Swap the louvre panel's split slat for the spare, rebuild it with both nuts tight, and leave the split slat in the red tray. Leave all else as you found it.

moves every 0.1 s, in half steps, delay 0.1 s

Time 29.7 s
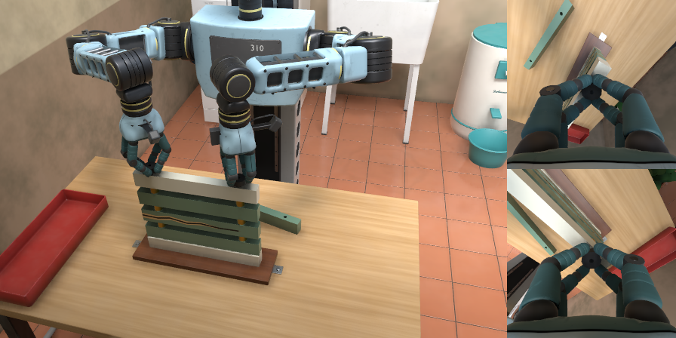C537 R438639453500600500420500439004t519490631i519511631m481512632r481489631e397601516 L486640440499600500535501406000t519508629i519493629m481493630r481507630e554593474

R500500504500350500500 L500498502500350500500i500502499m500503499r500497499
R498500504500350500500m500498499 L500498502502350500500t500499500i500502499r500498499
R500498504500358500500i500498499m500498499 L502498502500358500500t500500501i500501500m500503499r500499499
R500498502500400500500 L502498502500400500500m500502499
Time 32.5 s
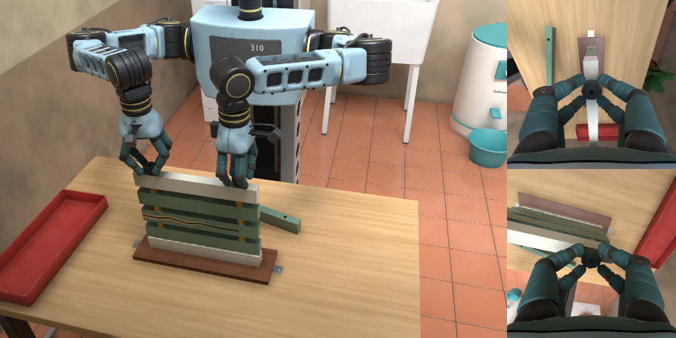C537 R438640453500600500401500513017t518483631i519517631m481517631r481484631e397600517 L486639440500600500459500409016t519516631i519484631m481484631r481516631e554594474

R500498502500648500500 L500500502500650500500
R502500504500650500500 L502500502500650500500
R500500504500650500500e504484502 L502498502498648502500
R500498502500650500500 L502498504498648500500
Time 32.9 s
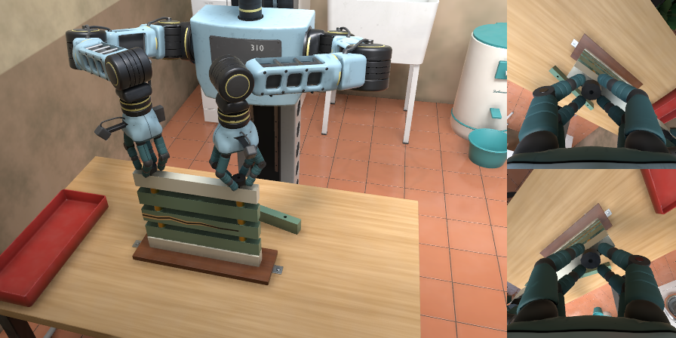C537 R438640453500600500458500591017t518483631i519517631m481517631r481484631e397598517 L486639439500600501401500485016t519516631i519484631m481484631r481516631e554597473

R500498502500650500500 L500498504498648500500
R502498502500650500500 L500500504500650500500
R502498502500650500500 L500500502500650500500e496506498
R500500502500648500500 L500500502500648500500
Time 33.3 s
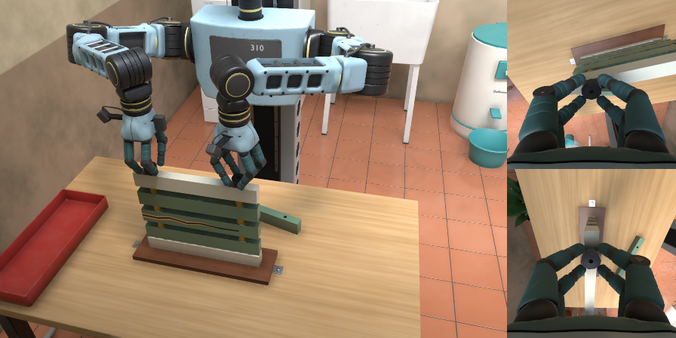C537 R438639453500600500534500594017t518483631i519517631m481517631r481484631e397596518 L486639440500600500419500559016t519516631i519484631m481484631r481516631e554599473

R500500502500648500500 L502498502500648500500
R500498504500650500500 L500498502500648500500
R500498504500650500500 L500498502500650500500
R500498502500650500500 L500500502500650500500
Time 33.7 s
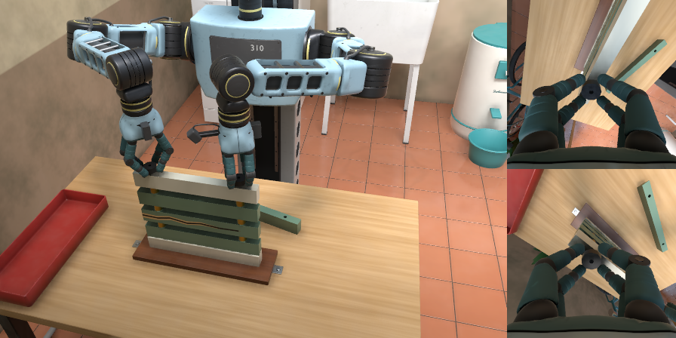C537 R438639453500600500597500522017t518483631i519517631m481517631r481484631e398593518 L486639440500600500505500600016t519516631i519484631m481484631r481516631e553600472

R500498502500650500500 L502500502500650500500
R500498502500622500500 L502500502500622500500
R500500502500576500500 L502498502500574500500
L500498502500532500500
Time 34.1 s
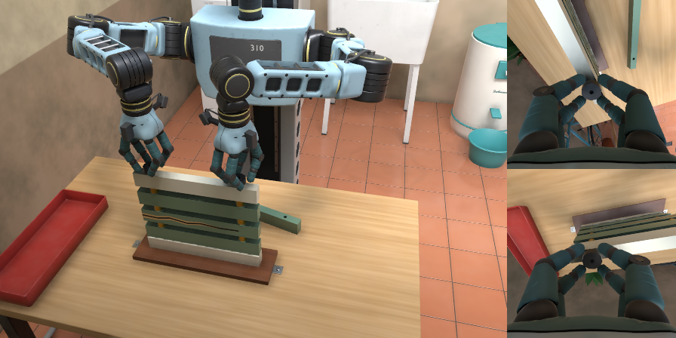C537 R438639453500600500587500450017t518483631i519517631m481517631r481484631e398592518 L486640439500600500572500570016t519516631i519484631m481484631r481516631e553602472

hold
hold
hold
R502498504t500506500i500495500m500495500r500505500 Lt500495500i500505500m500505500r500495500
R502498504498500498500
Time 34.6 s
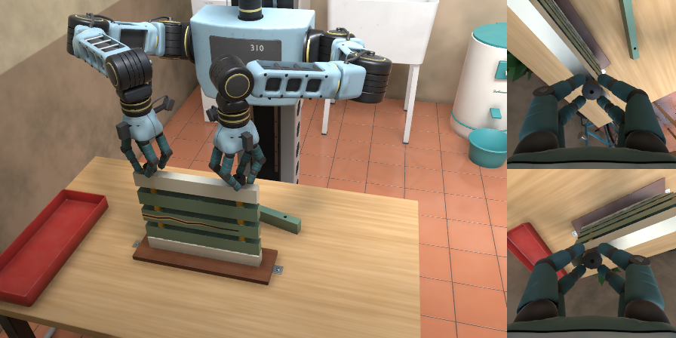C537 R437640453500600500579500438017t518483631i519517631m481517631r481484631e398592519 L486639439500600500581500559016t519516631i519484631m481484631r481516631e553602472

Ri500494500m500495500r500505500 L500500504m500505500r500495500
R500498502498492500500t500503499i500495499m500495499r500505499 L500500504498492500500t500497499i500504498m500505498r500495498
R500498502500450500500t500505497i500492496m500491496r500509496e504500498 L500500502498450500500t500494497i500509496m500510496r500491496
R500498502500402500500t500501500i500499500m500498500r500502500 L502500502500404500500t500497499i500505498m500506498r500495498e500490502
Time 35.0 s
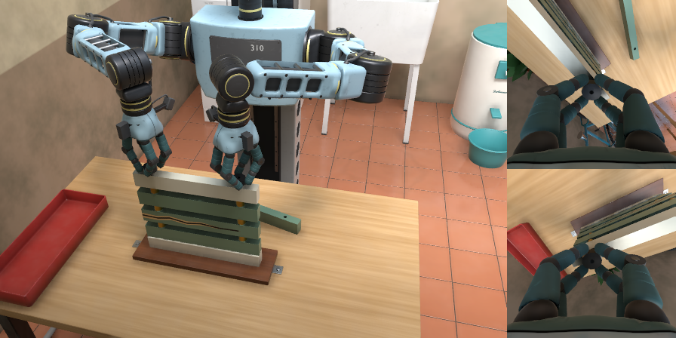C537 R438639453500600499579499439006t518489631i519512631m481512631r481488631e398592519 L486640440500600500580500560006t519511631i519489631m481488631r481511631e553602472

R500498504500368500500t500499501r500501500 L502498504500368502500t500497499i500504499m500506498r500495498
R500498504500356500500t500498501i500501501m500501501 L500496504500356500500i500503499m500504498r500496498
R502498504500352502500t500503499i500494498m500494498r500506498 L500496504500352500500t500497499i500505499m500506498r500494498
R502498504500350502500t500506497i500490496m500491496r500509496 L500498504500350500500t500496498i500506497m500507497r500493497
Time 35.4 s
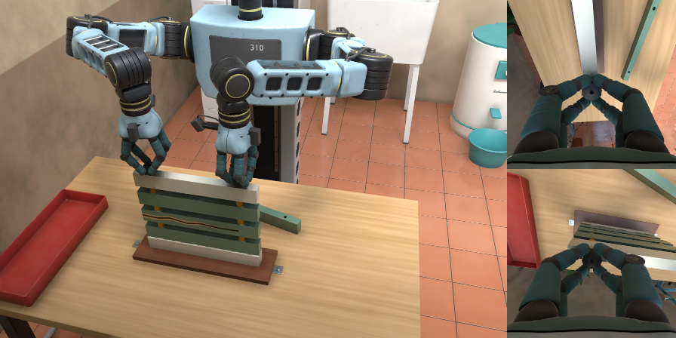C537 R438639453501600500599499511004t518490631i519510631m481510631r481490631e398593518 L486640439500600500516500599000t519509630i519493629m481492630r481508629e554600472

R500498504498350500500t500504498i500493497m500494497r500507497 L500498504500350500500t500495498i500507497m500509497r500492497
R500498504498350500500i500497499m500497499r500504499 L500496504500350500500i500508496m500509496r500491496
R500498504498350500500t500501500i500499499m500499499r500502499 L500496504500352500500i500507497
R500498504500350502500t500500501i500499500m500499500 L500496504500352500500m500508497r500493497e498486504
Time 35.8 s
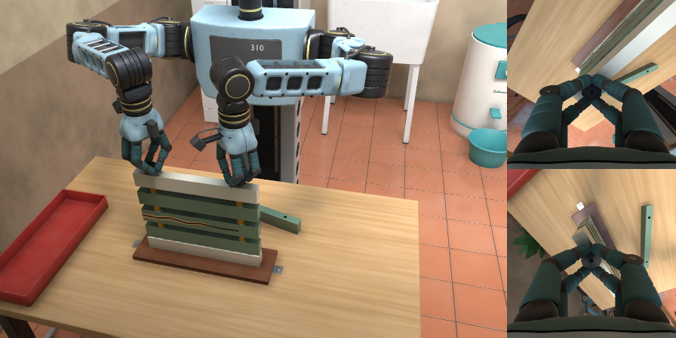C537 R438639453501600500563500578000t519492630i519508630m481507630r481492630e397595518 L486640439500600500442500582000t519507629i519494629m481493630r481507629e554599472

R500498504500350500500i500499500m500501500r500501500 L500496504498350500500t499497499i500506498m500507497r500494498
R500498504500350500500i500499500 L500496504498350500500i500505498m500506497r500495498
R500498504500350500500i500499500r500501500 L500496502500350500500t499498500i500504499m500505498
R500498504498350500500i500500499e500508498 L500498502500350500500t500498500i500503499m500504499r500497499
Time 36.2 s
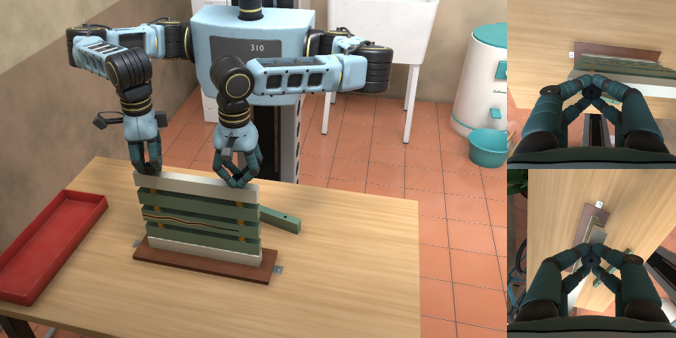C537 R438639453500600500479500598001t519491631i519509631m481508630r481491631e397598517 L486640439500600500400500507000t519508630i519494629m481493630r481507630e554597473

R500498504498350500500t500499500 L500498502500350500500t500499500i500501500m500502499r500498499
R500498504498350500500i500500499r500501500 L500498502500352500500t499500500m500501500r500499500
R500498504500350500500t499500499i500499500r500502499 L500498502500352500500t500501500i500500501
R500498504500350500500t499501500 L500498504500350500500m500501500r500500501e494484505
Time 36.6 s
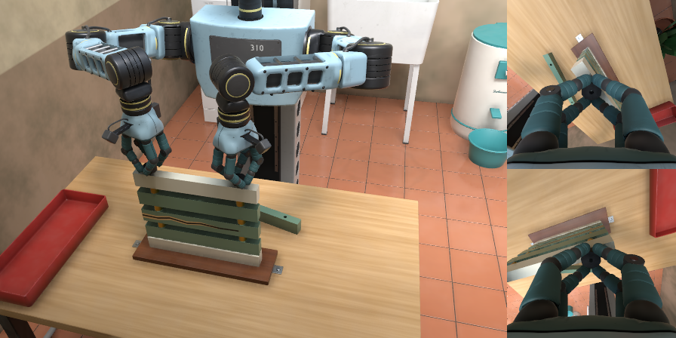C537 R438639453500600499406500534002t519491631i519509630m481508630r481491631e397600517 L486639439500600500440500420000t519508630i519493630m481492630r481507630e554595474

R500498504500350500500 L500498504500350500500i500499500r500501500
R502498504500352500500t500499500i500499500m500501500r500500499 L500498504500350500500m500500499
R500498504498352500500 L500498502500352500500
R500500504498350500500i500499500 L500498502500352500500t500501500
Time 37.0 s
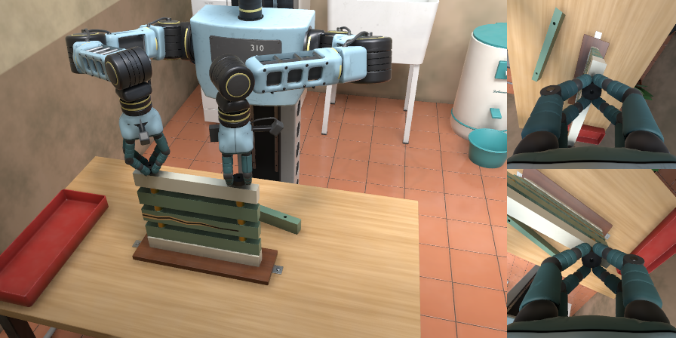C537 R438639453500600500414500449002t519491631i519510631m481509630r481491630e397601516 L486639440500600500525500403000t519509630i519493630m481492630r481508630e554592475

R500498504498350500500e502502498 L500498502500350502500
R500498504500350502500t499502500i500496499m500497500r500503500 L500498502500350502500m500500501
R500498504500350502500t499504499i500493497m500493498r500506498 L502498502500350500500t499498500i500502500m500503500r500498500
R500498502500358502500t500505499i500492497r500507498 L500498502500360500500t499496499i500505498m500506498r500494498e493480507
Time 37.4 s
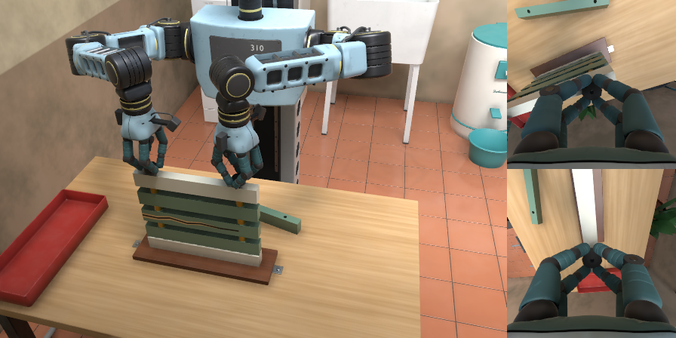C537 R438639453500600499475499403003t519491630i519510631m481509630r481491630e397602516 L486639439500600500586500448001t519509630i519492630m481491630r481508630e554591475

R500500502500400500500t500503499i500494498m500495498r500505499 L500498504500400500500
R500500504500448500500t500501500i500495499m500496499r500503500 Lt500498499i500503498m500504498r500497498
Ri500497499m500498499r500502500 L500498502500482500500i500501499m500502499r500498499
R502500504500496500500r500501500 Lt500499500m500501500r500499500
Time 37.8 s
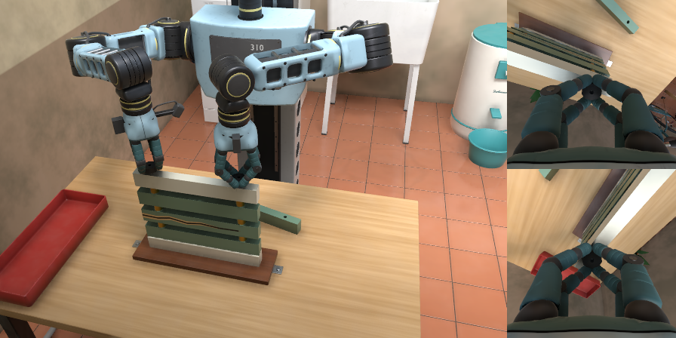C537 R438639453500600500538499408000t519493630i519509631m481508631r481493630e397602516 L486639439500600500599500510000t519508630i519493630m481492630r481507630e553588476

Rt499500500i500498499 Lt499500500i500500501r500499500
Rm500498500 Lt499500500m500501500r500499500
Rt500498500i500500499m500501500r500498500 L502498504498500500500t500502500i500498501m500498500r500502500
R500498504502500498500t500494500i500504499m500504500r500494500 Lt500505500i500494500m500494500r500505500
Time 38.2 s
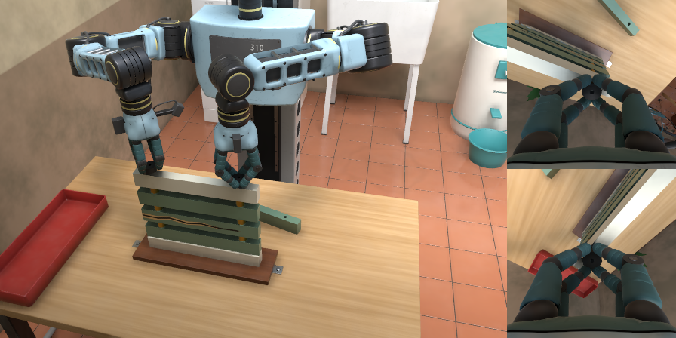C537 R438639453500600500540499409001t519492631i519510631m481509631r481493631e397602516 L486639439500600500599500512000t518509631i519493630m481492630r481508630e553588476

Rt500492500i500506500m500507500r500492500 Lt500507501i500491501m500492501r500508501
R502498504500508500500t500492500i500506500m500507500r500492500 L500496502500508500500i500491501m500492501r500508501
R502498502498550502500i500506501m500507501 L500498502502550500500i500493501r500507501
R502500502498596502500t500498500i500503500m500506500 L502500502502596500500t500501500i500497500m500498500r500503500
